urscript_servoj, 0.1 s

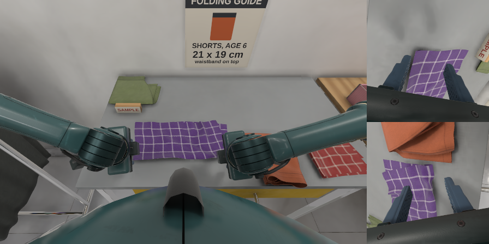R joints 82 39 -114 133 -143 83 9, 368 -134 846, 48 -5 -88, -87 -13 -47, 54. L joints 97 39 -129 134 -140 73 28, 378 162 850, 47 6 -88, 87 12 48, 55. Torso joints 388. Base. Head 0 50. Camera 106 0 1312, 64 0 -76, 0 -100 0
servoj([1.4241, 0.6782, -1.9862, 2.3299, -2.5020, 1.4558, 0.1507]) # right
rq_move(130) # right
servoj([1.6910, 0.6755, -2.2474, 2.3379, -2.4461, 1.2684, 0.4832]) # left
rq_move(128) # left
set_torso([0.388])
set_base([0.000, 0.000, 0.0000])
set_head([0.0003, 0.8710])

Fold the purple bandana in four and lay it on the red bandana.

servoj([1.5087, 0.7283, -1.9532, 2.3086, -2.3164, 1.3387, -0.0668]) # right
rq_move(94) # right
servoj([1.7292, 0.6824, -2.1428, 2.2525, -2.1930, 1.2467, 0.4025]) # left
rq_move(92) # left
